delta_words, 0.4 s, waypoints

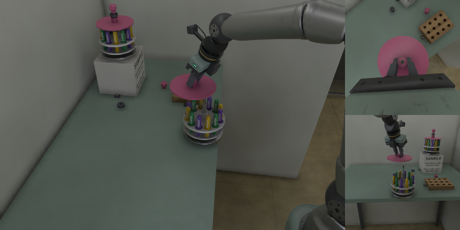R 59 527 836, -32 91 28, 66 0 75, 24. Base. Camera 767, -1 62 78, 100 2 0

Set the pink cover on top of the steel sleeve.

R right 44 down 12 away 16 cw 2 close 6
